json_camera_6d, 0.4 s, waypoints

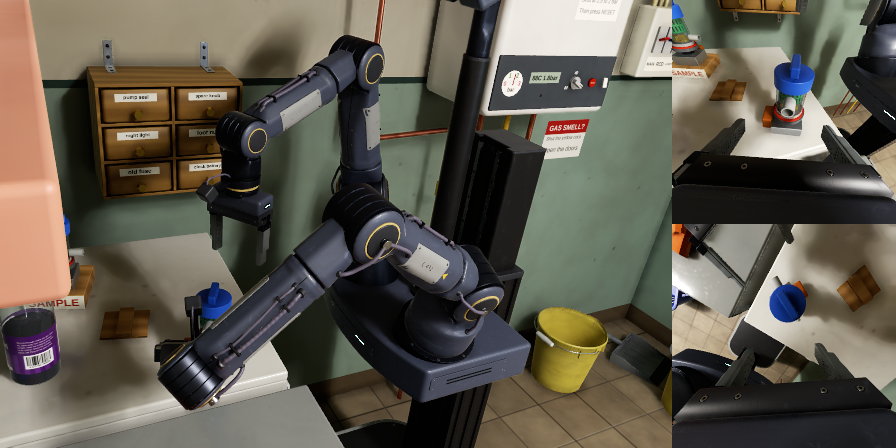R -180 48 1089, -10 89 45, -89 -28 36, 86. L -229 211 1013, -15 3 99, 99 4 15, 110. Base. Camera 765, 10 -89 -44
{"right": {"position": [-0.180, 0.048, 1.089], "rotation": [-0.440, 0.362, -0.821, -0.892, -0.276, 0.357], "gripper": 0.086}, "left": {"position": [-0.229, 0.211, 1.013], "rotation": [0.033, -0.999, 0.033, 0.988, 0.038, 0.150], "gripper": 0.110}, "base": [0.000, 0.000, 0.000]}

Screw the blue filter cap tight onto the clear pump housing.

{"done": true}
